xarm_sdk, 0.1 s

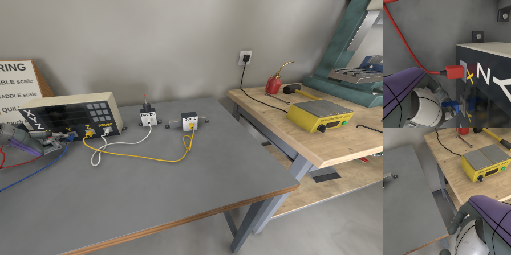R 438 -281 253, -25 56 -79, 88 -21 -43, 15, tips 17 26 107, 17 68 108, 6 44 75, -10 40 66. L 517 558 55, 85 -46 -24, 15 -23 96, 0, tips 22 -53 121, 22 -76 128, 5 -40 64, -10 -38 58. Base. Camera 204 16 382, 80 15 -58, 19 -98 0
right.set_servo_cartesian([438.4, -280.8, 253.1, -151.7, -26.0, 63.5])
right.set_gripper_position(137)
right.move_thumb(17.2, 25.6, 106.7)
right.move_index(17.3, 68.3, 108.0)
right.move_middle(5.9, 43.9, 74.6)
right.move_ring(-10.0, 40.2, 65.9)
left.set_servo_cartesian([517.1, 558.3, 55.2, 104.2, -7.4, 59.9])
left.set_gripper_position(0)
left.move_thumb(22.4, -53.3, 121.4)
left.move_index(21.5, -76.5, 127.6)
left.move_middle(5.2, -40.5, 64.2)
left.move_ring(-10.0, -37.8, 58.2)
base.move(0.0, 0.0, 0.0)

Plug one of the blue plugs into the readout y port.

right.set_servo_cartesian([438.8, -280.7, 253.0, -151.7, -26.0, 63.4])
right.move_thumb(17.1, 24.9, 106.7)
right.move_index(16.9, 68.8, 107.7)
right.move_middle(5.8, 44.1, 74.9)
right.move_ring(-10.0, 40.2, 66.0)
left.set_servo_cartesian([523.6, 560.7, 56.4, 104.0, -7.5, 60.0])
left.move_thumb(25.1, -70.7, 111.3)
left.move_index(20.5, -56.2, 123.6)
left.move_middle(5.3, -40.3, 64.4)
left.move_ring(-10.0, -37.8, 58.1)
base.move(0.0, 0.2, 0.0)
